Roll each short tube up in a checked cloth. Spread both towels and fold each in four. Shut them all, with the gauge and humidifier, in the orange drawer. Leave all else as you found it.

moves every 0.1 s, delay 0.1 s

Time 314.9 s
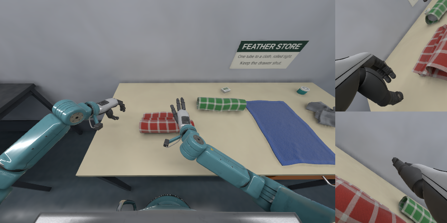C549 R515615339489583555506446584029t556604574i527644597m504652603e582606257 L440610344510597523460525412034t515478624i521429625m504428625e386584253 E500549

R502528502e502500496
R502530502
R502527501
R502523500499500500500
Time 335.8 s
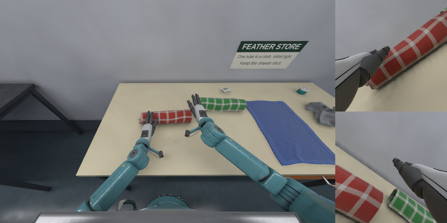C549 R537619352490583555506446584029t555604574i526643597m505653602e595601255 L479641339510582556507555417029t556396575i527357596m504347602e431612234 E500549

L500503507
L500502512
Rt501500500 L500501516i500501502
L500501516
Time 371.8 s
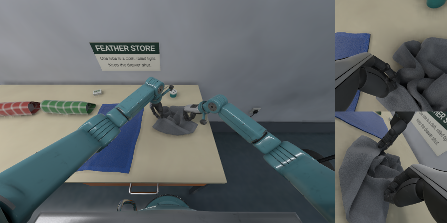C549 R533632352499600501428499570000t515545624i521555626m504552625e594587278 L493629355540585466564447444000t514453621i525450623m504445624e449576296 E500549

Ri500493499m500495500
Ri500493498
Rt501495500i500503500m500506499
R502500499500499500500t501494500i500507501
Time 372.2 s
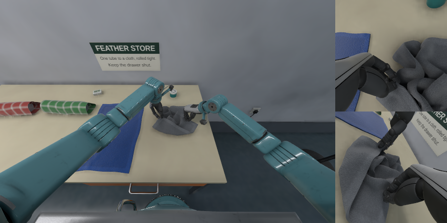C549 R533632352499600501428499570000t514543625i522552626m503549626e594587278 L493629355540585466564447444000t514453621i525450623m504445624e449576296 E500549

R504500498501498500500t500497499i499502499m500505499
R505501497501498501500t500493500i499504499m501507500
R505501496501497501500t500497500i500501499m501503500
R506501496500497501500t500492500i500507500m500508500
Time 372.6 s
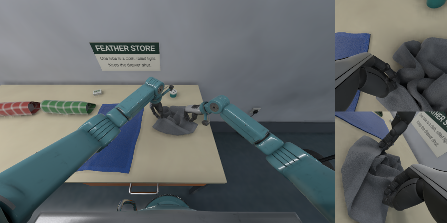C549 R534632351498600502426497568005t515537624i521557625m504557625e595587277 L493629355540585466564447444000t514453621i525450623m504445624e449576296 E500549

R505501497500497501500t500496500i500504500m500503500
R505502497501497501500t500492500i500508500m500508500
R506502497501497501500t500497500i500503500m500503500
R506501497501497501500t500493500i500507500m500507500
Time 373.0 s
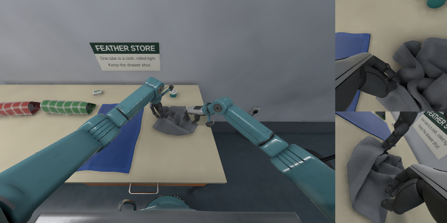C549 R536633349497600503423496564019t515530625i521564625m504564625e598587276 L493629355540585466564447444000t514453621i525450623m504445624e449576296 E500549

R505501497501497501500t500497500i500503500m500503500
R505502497501497501500t500492500i500508500m500507500
R506503497501497501500t500497500i500503500m500503500
R506503497501497501500t500492500i500507500m500507500
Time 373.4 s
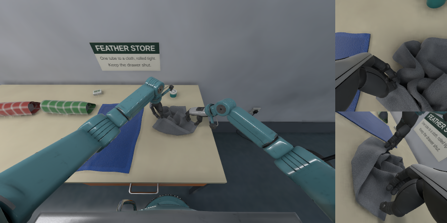C549 R539633348495600504421494560032t515524624i521571625m504570625e600587274 L493629355540585466564447444000t514453621i525450623m504445624e449576296 E500549

R506503497501497501500t500497500i500503500m500503500
R504504498500497501500t500492500i500507500m500507500
R503505499500497501500t500494500i500506500m500506500
R501505499
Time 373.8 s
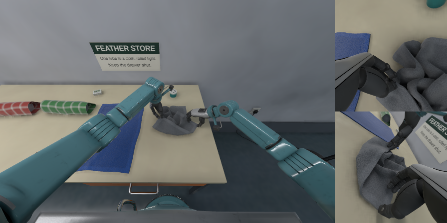C549 R541635347493600505418492557045t515517625i521577625m504577625e602587272 L493629355540585466564447444000t514453621i525450623m504445624e449576296 E500549

R500504500
R500503500
R500502500
hold
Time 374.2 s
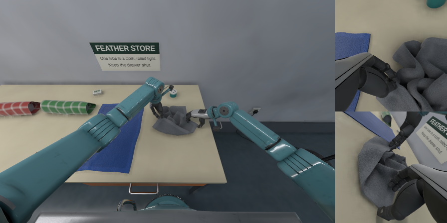C549 R541636347493600505418491556051t514514624i521580625m504580625e601587272 L493629355540585466564447444000t514453621i525450623m504445624e449576296 E500549

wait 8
R500501500
R500502500501500501500
hold
R500501500501500501500
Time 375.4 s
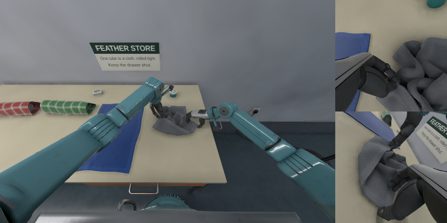C549 R541637347492600505418491556051t514514624i521580625m504580625e601588272 L493629355540585466564447444000t514453621i525450623m504445624e449576296 E500549

R500501500501500501500
R500502500501500501500
hold
hold
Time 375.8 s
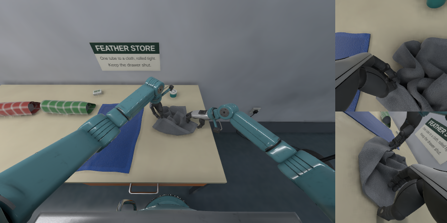C549 R541637347491599507418489556051t514514624i521580625m504580625e602588271 L493629355540585466564447444000t514453621i525450623m504445624e449576296 E500549

Rt501499500
hold
hold
R500501500
R500502500
R500503500
hold
hold
R500504500
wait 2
Rt499500500
hold
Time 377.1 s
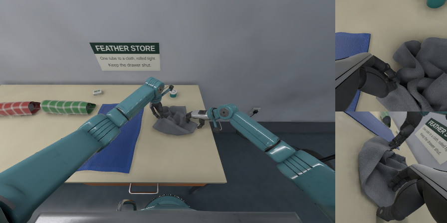C549 R541638347491599507418489556052t515513624i521580625m504580625e601588271 L493629355540585466564447444000t514453621i525450623m504445624e449576296 E500549

hold
hold
R501503499t499501500
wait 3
R500503500500500500500
R500504500499500498500
R500504500498500498500
R500503500499500499500i499500500
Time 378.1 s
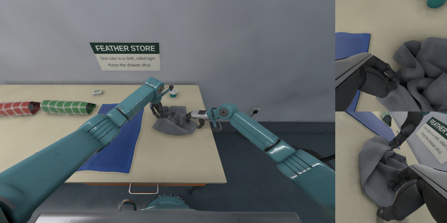C549 R541638347493600506418491556052t515514624i521580625m504580625e601588272 L493629355540585466564447444000t514453621i525450623m504445624e449576296 E500549

R500503500
R500504500
hold
hold
hold
Ri501500500
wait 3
R500505499499500499500
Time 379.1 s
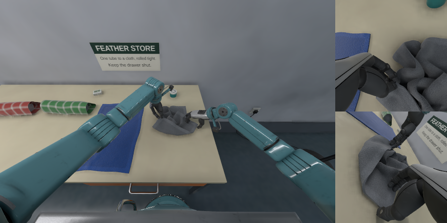C549 R540638348493600505418491556052t515513624i521580625m504580625e601588272 L493629355540585466564447444000t514453621i525450623m504445624e449576296 E500549

Rm500501501
Ri500500501
hold
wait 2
Ri500501500
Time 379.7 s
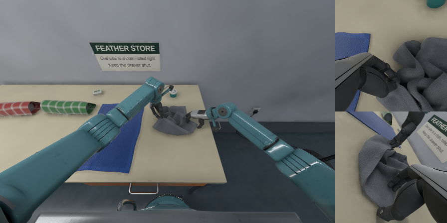C549 R540638348494600505418492556052t515513624i521580625m504581626e601588272 L493629355540585466564447444000t514453621i525450623m504445624e449576296 E500549

hold
Ri500501499
Rm500500499
R500504500t500503500i500498499m500498499
R499504500t501510499i500493499m500496499
R499504501t501520497i500487499m500493499
R498504501t502530493i499481497m500490498
Rt502527492i499480496m500488498
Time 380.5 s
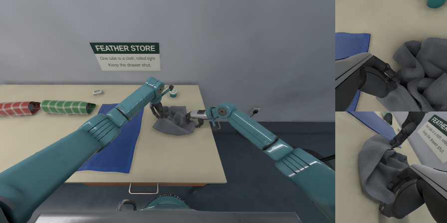C549 R540638348494600505418492556032t516527623i521572624m504575624e600588273 L493629355540585466564447444000t514453621i525450623m504445624e449576296 E500549

R499504500t501514496i500488497
R499503501t500500502i500496500m500495501
R498503501t499495503i500498501
Rt499494503i500499501m500500502
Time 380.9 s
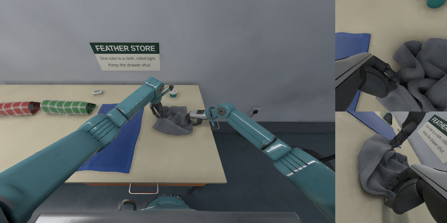C549 R539638348494600505418492556008t517540620i521562623m504565623e599588273 L493629355540585466564447444000t514453621i525450623m504445624e449576296 E500549

R499504501t499492502i500504501m500503501
R498504501t499490503i501507502m500504502
R498504501t500490502i501507502
Rt500494502i501505502m500502502
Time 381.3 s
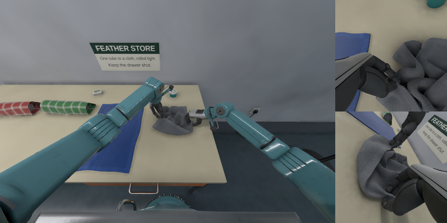C549 R538638349494600505418492556018t515531623i521564624m504566624e599588274 L493629355540585466564447444000t514453621i525450623m504445624e449576296 E500549

R499505500t500495501i500503501
R498505500t500499501i500501500m500502501
R498505500t500507499i500496499m500499500
R498505500t501517495i499490497m500496499
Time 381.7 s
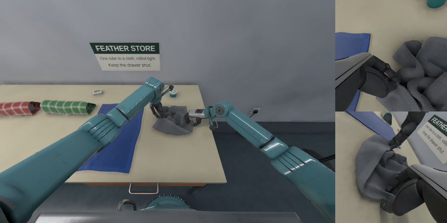C549 R538638350494600505418492556022t515528624i521565625m504566625e598588274 L493629355540585466564447444000t514453621i525450623m504445624e449576296 E500549

R498504501t503527490i499484495m500492498
Rt503526488i499483493m500492497
R499503500t503520491i499485495m500493498
R499504500t503520490i499485494
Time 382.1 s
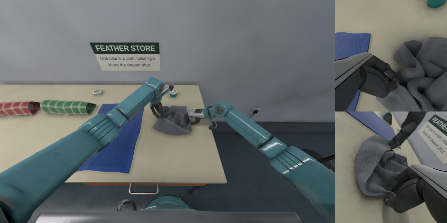C549 R537638350494600505418492556003t515541621i520559623m504560623e597588275 L493629355540585466564447444000t514453621i525450623m504445624e449576296 E500549

R498504501t503521490i500484494
R498504501t504522490i500484494m501494498
R498504501i500483494
Rm500493498
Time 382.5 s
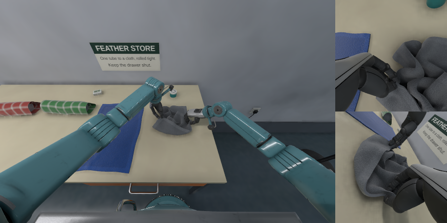C549 R536638350494600505418492556002t515541621i520558624m504559623e597588275 L493629355540585466564447444000t514453621i525450623m504445624e449576296 E500549

R498505501t503523489i500482493
Rt503524489
R499504500m501493498
hold
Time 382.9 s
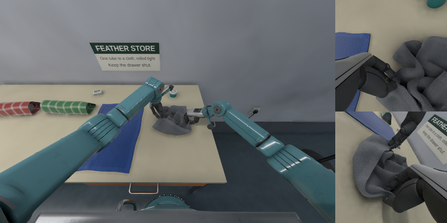C549 R536638351494600505418492556002t517540622i523557624m504557623e596588276 L493629355540585466564447444000t514453621i525450623m504445624e449576296 E500549

Rt502525488i496482492
Rt502526488m500493497
hold
hold
hold
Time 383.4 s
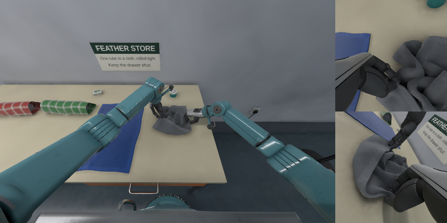C549 R536638351494600505418492556001t515541622i517558624m504557623e596588276 L493629355540585466564447444000t514453621i525450623m504445624e449576296 E500549

R500502499i503480492 L500498500501501500500
R500500499499501499500 L499495500502501501500
R500495499m501493497 L498492499503502502500
R500490499499502500500t501527487m501493497 L498489499503503502500
R500486500499503500500 L498486498504503502500
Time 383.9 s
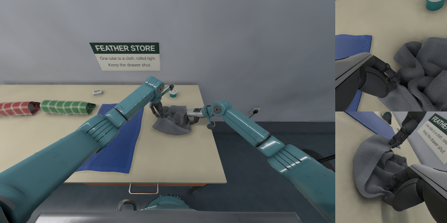C549 R536637350495600504418493557001t519541623i527557625m504556623e596588276 L492627355539586467563450441000t514453621i525450623m504445624e447576296 E500549

R500484500500504500500m500493497 L497484498505503501500
R501481501501507500500 L496482498507505501500e483500500
R502478501501510501500 L497480498510507502500i495514494e478497502
R504476501500512501500 L497478498511508502500e476494503
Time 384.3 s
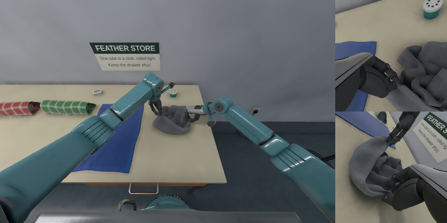C549 R536631351495600505422493562000t519541623i528557625m504555623e598587276 L491621354535590472561456434000t514453621i525450623m504445624e442577295 E500549

R504475501501512501500 L497476497511508502500i496514493e476492503
R504472502501512502500 L497474497512507501500i498516492e479493502
R504473501502512502500 L497475497512507501500e482495500
R504473502503512503500 L496474499512506501500
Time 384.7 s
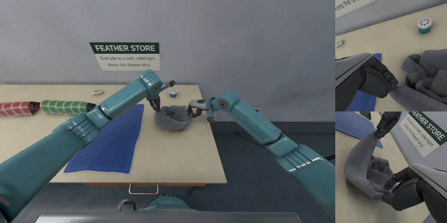C549 R537619351494600507435491575000t519541623i528557625m504555623e601585275 L489611354530594485554470421000t511453621i519449624m504445625e432574296 E500549

R504473502503511503500 L496473500512506500500t507477488m501511495
R503473503504510504500 L495473501512506499500
R503473504504510504500 L495473502512505499500
R503473505504510504500 L495473502513505499500
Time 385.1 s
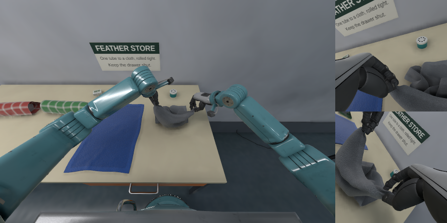C549 R539608352491599513449484584000t519541623i528557625m504555623e602585274 L488599354529596500546486412000t512453621i521449624m505444625e425573296 E500549

R503471505505511504500 L495472502513506499500
R503471505505511504500 L495471503513506499500
R502471505504510504500t501527487 L496471504513505499500
R502471506504510504500 L496471504513505499500e486491499
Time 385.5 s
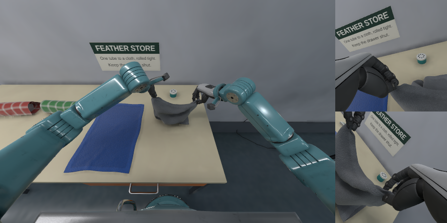C549 R540596355487597521464476590000t518541623i528557625m504555623e602584275 L486587356531594516539503408000t512453621i521450624m505444625e419571295 E500549

R502471506504510504500 L496470504512505499500e489494498
R501469505505510504500 L497470504512505499500e492497498
R502469505505509504500m501492497 L498470504511504499500
R501469505506507503500 L498469504510503500500
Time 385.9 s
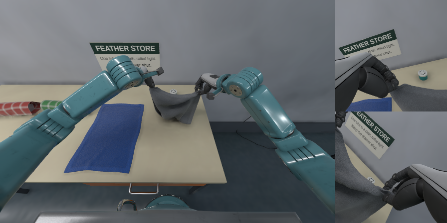C549 R541583357485594529479468592000t518542623i528557625m504556624e600583279 L484575358534589530532519407000t512453621i521450624m505444625e415568295 E500549

R501469505506505502500i492480491 L498468504508501501500
R501468505506505501500t501527486 L498468504507500501500
R501468505506505501500 L499467505507500500500
R500467505506504501500i496479490 L499467505508501500500
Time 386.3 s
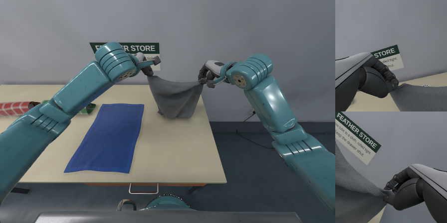C549 R541569360485591538489460591000t515543623i524558625m505555624e597580283 L483561360534585541530531410000t512453621i521450624m505444625e414564296 E500549

R500466505506504502500 L499467505508501501500e499483506
R501466505507505502500i498478490 L499467505507500501500
R501466506507505502500 L499466505507500501500
R501465506506504501500 L499465505508501500500
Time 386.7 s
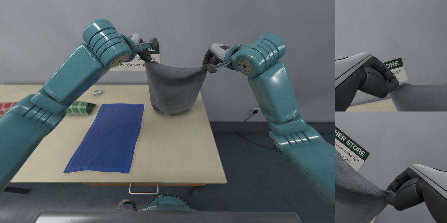C549 R542555362486587548496451587000t513543622i520558625m504555624e594575288 L483546363533580549529541414000t512453621i521450624m505444625e414557299 E500549

R500465505506504501500 L499465506508501500500
R500465505507505502500e494481512 L499465507507500501500
R500465506507505502500 L499465506507500501500
R501468505506504501500 L499467505507500501500
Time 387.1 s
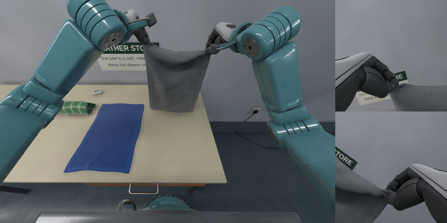C549 R542539365487582556503443582000t514543623i521558625m504555624e591568294 L482531365533575557528550418000t512453621i521450624m505445625e416551301 E500549

R500472504505503501500 L500472505506501500500e501484502
R500478504504503501500 L500478504505501500500
R500485503 L500485503
R499493501501501500500 L500493501502500500500
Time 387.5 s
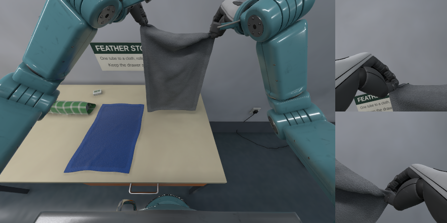C549 R542527367489577563508438578000t514543623i521558625m504556624e589561298 L482519368533570563527557423000t512453621i521450624m505444625e417544302 E500549

R500497500 L500497500501500500500
L500500500
hold
hold
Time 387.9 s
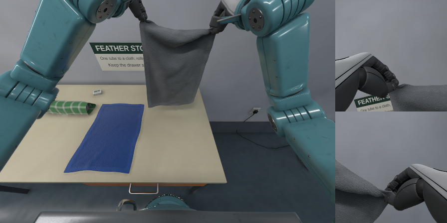C549 R542525368490576564509437577000t514543622i521558626m504556624e588560298 L482517368533569564527558423000t512453621i521450624m505444625e417544302 E500549

hold
hold
hold
hold
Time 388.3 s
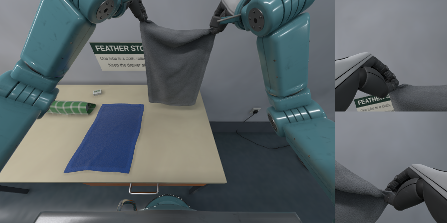C549 R542525368490576564509437577000t514543622i521558626m504556624e588560298 L482517368533569564527558423000t512453621i521450624m505444625e417544302 E500549

hold
hold
hold
hold
